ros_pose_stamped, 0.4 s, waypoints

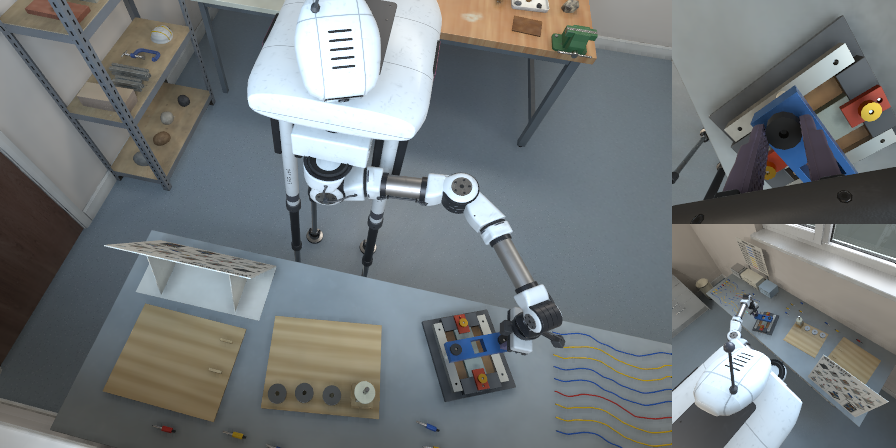R 511 580 139, 0 0 -100, 100 1 0, 30. Base. Camera 888 141 1284, -48 -8 -87, -22 98 3
pose: {position: {x: 0.5112, y: 0.5796, z: 0.1392}, orientation: {x: 0.705, y: 0.709, z: 0.000, w: 0.001}}
gripper: {position: 0.0303}
base: {forward: 0.0000, left: 0.0000, turn_left: 0.000}

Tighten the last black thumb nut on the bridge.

pose: {position: {x: 0.5122, y: 0.5800, z: 0.1383}, orientation: {x: 0.953, y: 0.303, z: 0.002, w: 0.001}}
gripper: {position: 0.0001}
